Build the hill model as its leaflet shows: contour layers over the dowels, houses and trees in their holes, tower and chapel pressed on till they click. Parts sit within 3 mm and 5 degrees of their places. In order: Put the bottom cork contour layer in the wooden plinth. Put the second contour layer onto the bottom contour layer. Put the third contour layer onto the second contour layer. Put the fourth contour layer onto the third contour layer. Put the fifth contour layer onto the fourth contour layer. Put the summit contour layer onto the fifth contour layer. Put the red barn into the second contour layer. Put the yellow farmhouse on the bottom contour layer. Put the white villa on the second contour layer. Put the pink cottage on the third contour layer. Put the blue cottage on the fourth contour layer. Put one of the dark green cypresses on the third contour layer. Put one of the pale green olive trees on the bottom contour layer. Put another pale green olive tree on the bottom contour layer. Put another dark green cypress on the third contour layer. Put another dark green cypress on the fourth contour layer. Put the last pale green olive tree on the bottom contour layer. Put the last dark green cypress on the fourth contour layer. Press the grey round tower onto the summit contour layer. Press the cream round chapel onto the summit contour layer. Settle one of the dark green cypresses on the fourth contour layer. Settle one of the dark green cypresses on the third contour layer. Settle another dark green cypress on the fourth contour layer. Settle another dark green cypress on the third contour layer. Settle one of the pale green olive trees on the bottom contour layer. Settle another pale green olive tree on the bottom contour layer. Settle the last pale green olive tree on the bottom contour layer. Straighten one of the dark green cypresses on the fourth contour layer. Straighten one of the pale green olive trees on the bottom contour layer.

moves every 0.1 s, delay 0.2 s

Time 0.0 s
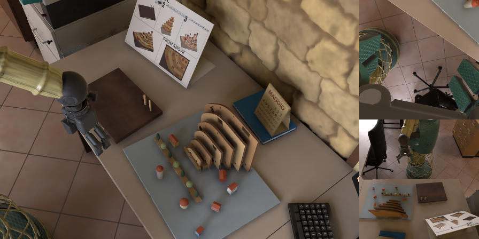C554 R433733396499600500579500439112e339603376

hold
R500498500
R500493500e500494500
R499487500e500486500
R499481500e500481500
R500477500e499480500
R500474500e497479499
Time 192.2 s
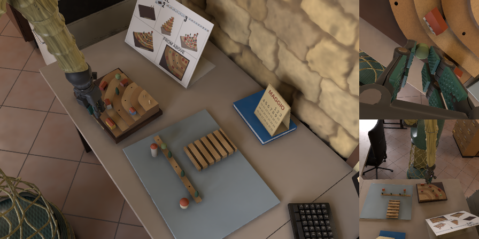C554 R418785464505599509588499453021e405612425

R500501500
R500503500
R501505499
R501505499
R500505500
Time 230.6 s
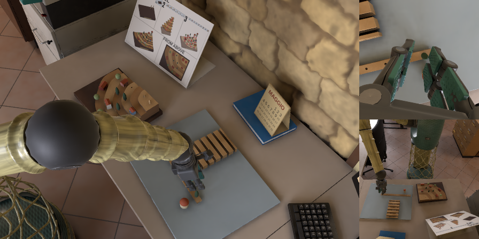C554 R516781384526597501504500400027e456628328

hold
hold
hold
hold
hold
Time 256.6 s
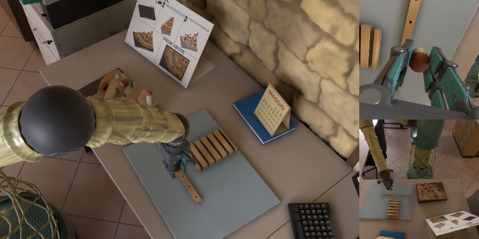C554 R495772400500600499415499447028e453622337

R483498547e498498537
R483499548e497499537
R483500547501500499500e497501537
R483500547e496501536
R483499548e495503536
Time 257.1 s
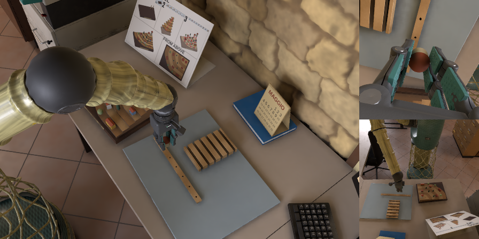C554 R485771428500600499415500447028e451620358

R484499547e494504536
R483499548e493505536
R483500547e493506535
R484501545e493507534
R485502543e493508532
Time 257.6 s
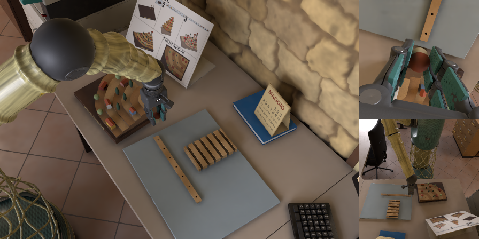C554 R476771452500600499415500447028e447623379

R486505539e493509530
R488505535e494510527
R488506533e495511524
R485508533e496512522
R483510532e497513521
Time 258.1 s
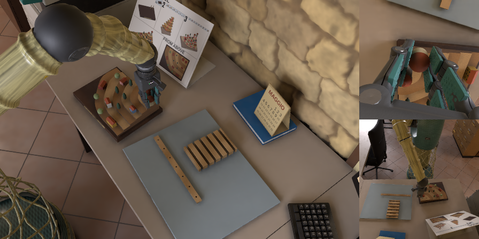C554 R471772469501600499414501449028e443627393

R483508526e496510518
R486506517e496506513
R490504510e501506505
Re502504501
R496502502
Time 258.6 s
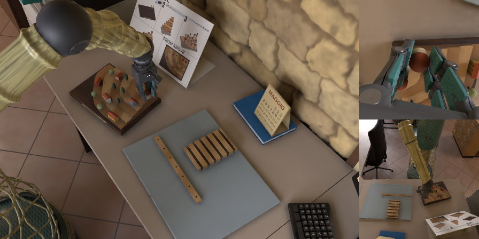C554 R467775479501600500414501449028e441630400

hold
R496502501499498500500
R498501499
R500499496
R502495493
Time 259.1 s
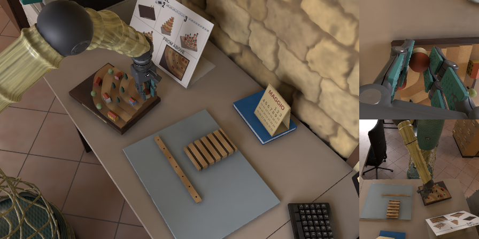C554 R467775479501600500415500448028e441630400

R504489491
R504481493e500489487
R502475497e498486487
R500473501e496485490
R497476506500499500500e496488494
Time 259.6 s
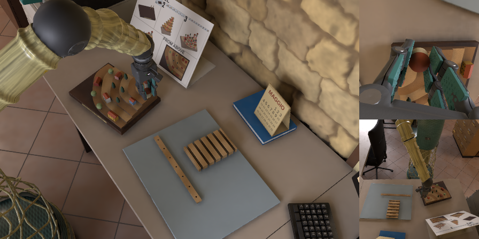C554 R468766476501600500415500447028e441625394

R495484513500496500500
R493493519500493500500
R491500524499491500500
R490502527500491500500
R490504528500491500500e499513515
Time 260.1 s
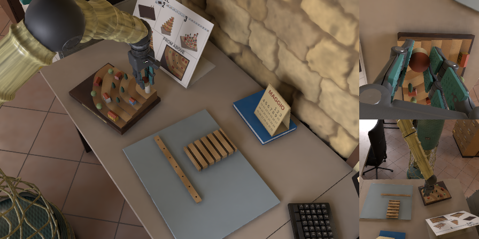C554 R465760484501600499421500439028e439623397

R490503527501491500500e500514514
R492504521501493500500e499510512
R494502515500495500500e499507509
R497501508500497500500
R499500502
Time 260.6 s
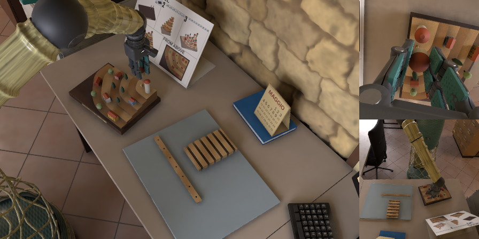C554 R460762496501600499431500428028e438629404

hold
hold
R499505500
R499510501
R499515501
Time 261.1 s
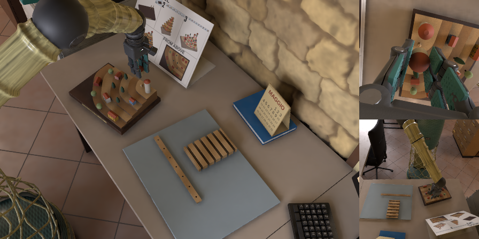C554 R460763497500600500431500428028e438630405

R499518500
R499521500
R499520500e504514506
R500516500
R500511500500500500500
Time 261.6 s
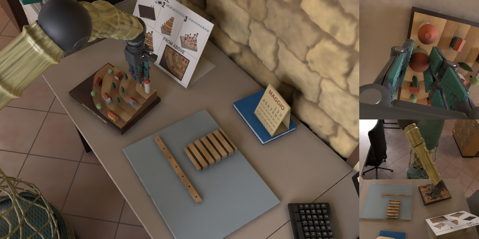C554 R460774497500600499431500428028e439636408

R499506500
hold
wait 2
R500501500
R500503500
R500505500
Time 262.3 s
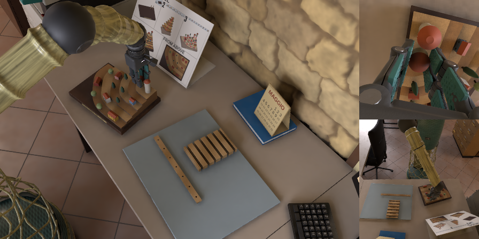C554 R460776497500600499431500428028e440638409

R500505500
R500505500
R500505500
R500505500
R499505500
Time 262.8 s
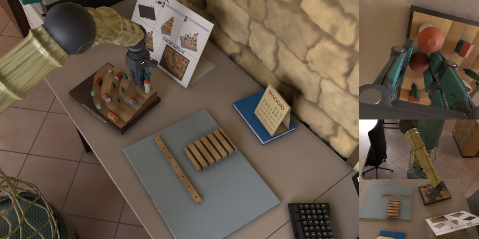C554 R460779497500600499431500428028e440640410

R500506500
R500506500
R500505500
R500507500
R500509500
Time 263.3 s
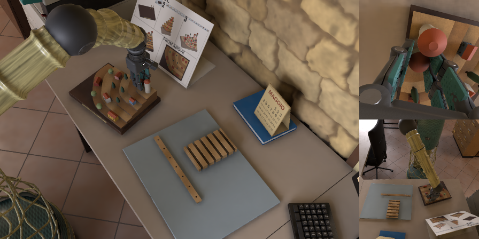C554 R460781497500600500431500428028e440641411

R500511500
R500512500
R500513500
R500512500e503509502
Re503508501
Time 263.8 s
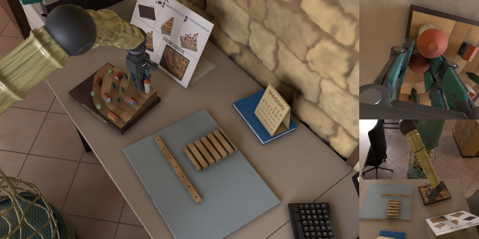C554 R460783497500600500431500428028e440642412

R500501500
hold
hold
hold
hold
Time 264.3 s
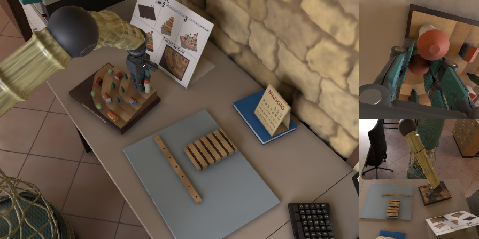C554 R460783497500600499431499427028e440643411

hold
R500500500
hold
hold
hold
R500500500500500500511
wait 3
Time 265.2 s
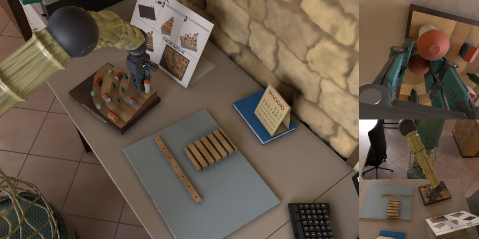C554 R460783497500600499431499427039e441643411

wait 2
R500496500
R500491500
R499485500
R499481500499500499485
R498479501499498498500
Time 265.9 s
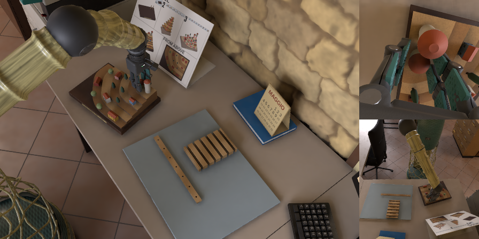C554 R460779497500600499431500428039e440640410

R496478503499495498500e494486498
R494480505498491496500e491487502
R493484507497488494500
R490489509497486493500
R489493510497485492500
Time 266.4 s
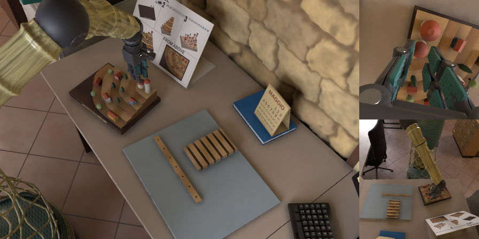C554 R458769498506600497439502421024e434632411

R490496509497484491500
R490499509496484491500e480493518
R489499509496485492500
R489500510497485492500
R490501510497484492500
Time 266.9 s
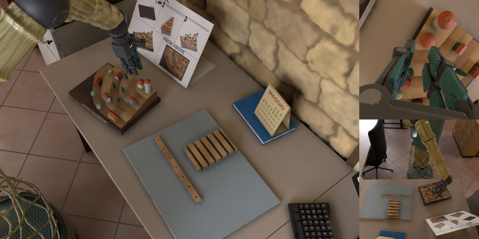C554 R452766503522597495465504406024e423627421

R489502509496484492500e478496517
R489505509497485492500e485500513
R491508508497487493500e494505509
R494508506498490494500e499507506
R495507504499493496500e500506504
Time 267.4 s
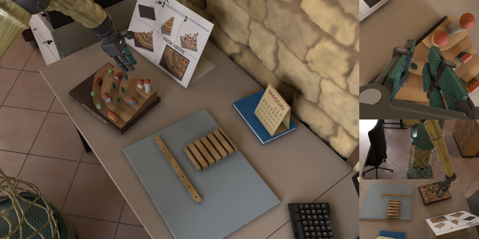C554 R446769509539592499497500400024e414626429

R497505502499496498500e500504503
Re500501501
R500500500
hold
hold
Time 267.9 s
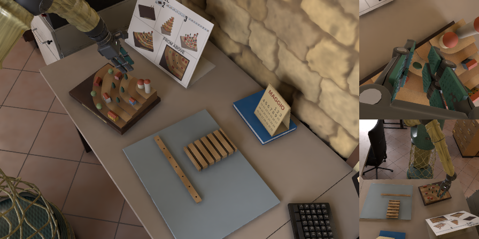C554 R445771510542591501504499400024e414628430

hold
R500501498503500500500e504498495
R501502495507500500500e508496490
R501503492510500500500e510494487
R501505491512500500500e505491489
R500507493510500500500e503495494
R499509496507500500500e507502495
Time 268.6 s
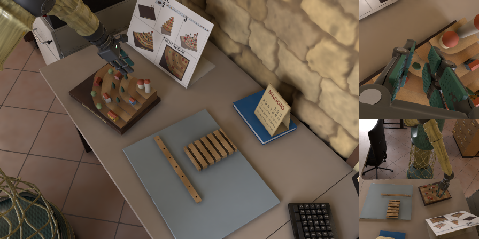C554 R445772507542590511504511401024e417625426

R499512499504500500500e513511495
R500514502e511514499
R500515503
R500513503
R499510503
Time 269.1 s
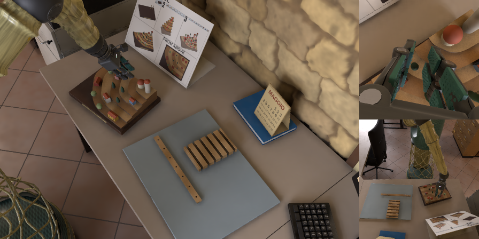C554 R445778506542589520503520402024e421630425

R500507502
R500504500
R500501500
hold
R500499500500500500476
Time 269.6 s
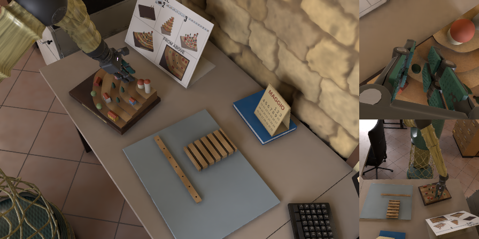C554 R445783507542589519504520402024e421633427

hold
hold
hold
R500500500
R501500501496500500500
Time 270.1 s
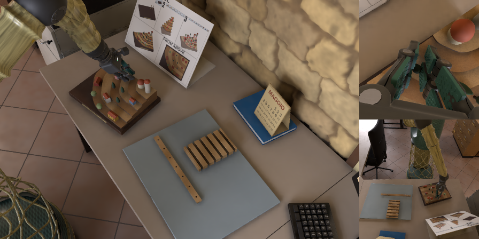C554 R445783507542589519504520402013e421633427

R501500503493500500500
R500500503491501500500
R499500503491500500500
R499500503491500500500
R500500503492500500500
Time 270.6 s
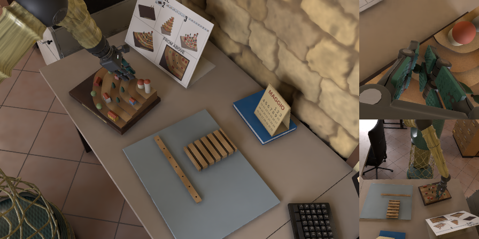C554 R445783509542590510503509400013e421636429

R500500502495500500500
R499500501498500500510
R499500500500500500509
hold
hold
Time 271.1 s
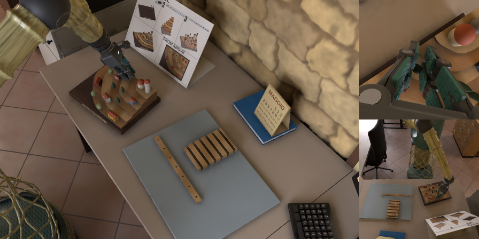C554 R445783509542591501503499400022e421639431

hold
hold
hold
hold
R500496500
